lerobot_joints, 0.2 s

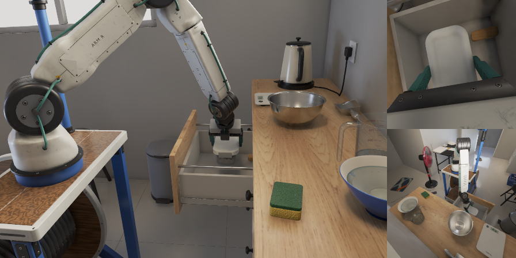R joints -38 48 108 78 24 -125, 679 426 136, 0 49 -87, 100 0 0, 97. Camera 765 -697 663, -17 91 -38, 98 17 -5
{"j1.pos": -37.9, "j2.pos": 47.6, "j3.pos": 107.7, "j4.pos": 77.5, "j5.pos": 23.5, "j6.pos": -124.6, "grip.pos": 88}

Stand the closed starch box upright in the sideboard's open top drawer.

{"j1.pos": -37.8, "j2.pos": 51.6, "j3.pos": 106.5, "j4.pos": 83.9, "j5.pos": 23.0, "j6.pos": -131.6, "grip.pos": 76}
